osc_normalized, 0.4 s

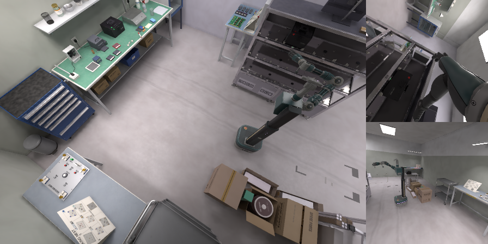R 616 45 1353, 94 -25 -23, 25 97 -1, 96, tips 15 -36 107, 21 130 106, 4 130 108, -12 131 105, -31 125 83. Base. Camera -1160 780 2585, 39 14 -91, 35 -94 1

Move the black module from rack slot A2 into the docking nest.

[0.001, -0.001, -0.001, 0.000, 0.000, 0.000, -1.00, 0.000, 0.000, 0.000, 0.000, 0.000, 0.000, 0.000, 0.000, 0.000, 0.000, 0.000, 0.000, 0.000, 0.000, 0.000, 0.159, -0.248, 0.111]
